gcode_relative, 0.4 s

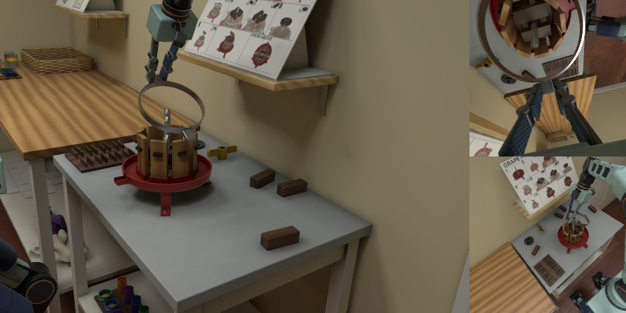R 476 -52 310, -2 50 -86, -100 -5 -1, 23. Base. Camera 19 -1106 550, 51 77 -37, 84 -54 5

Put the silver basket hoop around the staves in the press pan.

G91 G1 X1.9 Y9.1 Z-20.3 A-0.2 B0.2 C0.1 S0.2
